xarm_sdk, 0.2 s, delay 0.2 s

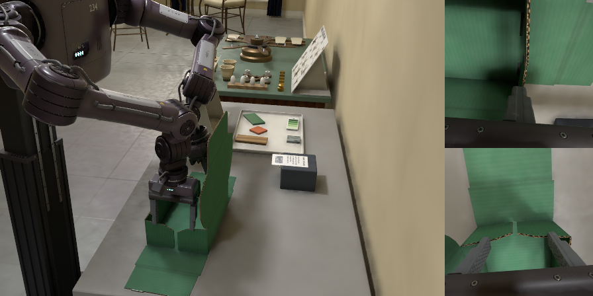R 434 -125 867, -2 0 -100, -99 -16 2, 86. L 434 123 865, 34 4 -94, -14 99 0, 0. Base. Camera 886 -995 1546, -32 84 -44, 93 36 2
right.set_servo_cartesian([433.5, -125.5, 867.4, 179.1, 0.2, -81.0])
right.set_gripper_position(662)
left.set_servo_cartesian([433.5, 122.7, 864.7, -179.8, 19.9, -172.2])
left.set_gripper_position(0)
base.move(0.0, 0.0, 0.0)

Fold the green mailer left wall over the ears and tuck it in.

right.set_servo_cartesian([441.8, -124.4, 854.9, 179.6, 0.2, -81.1])
left.set_servo_cartesian([420.5, 160.7, 883.5, -179.6, 14.3, -172.1])
base.move(0.1, 0.0, 0.0)
